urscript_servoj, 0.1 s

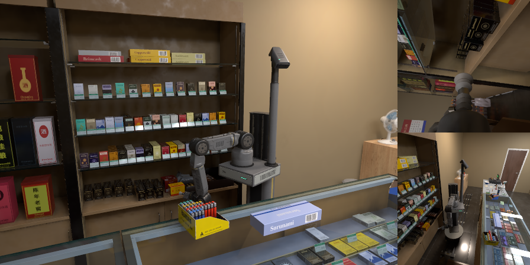R joints 14 84 0 107 64 -92 -105, 397 -262 804, 22 -97 -5, -43 -4 -90, 40. Torso joints 578. Base. Camera 1416 1057 1555, -66 -73 -19, -74 67 -1
servoj([0.2376, 1.4686, 0.0051, 1.8705, 1.1131, -1.6083, -1.8364])
rq_move(0)
set_torso([0.578])
set_base([0.000, 0.000, 0.0000])

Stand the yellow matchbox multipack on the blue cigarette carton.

servoj([0.3362, 1.5302, 0.0024, 1.7713, 1.1777, -1.5851, -1.8640])
set_torso([0.583])
set_base([0.000, 0.000, -0.0004])
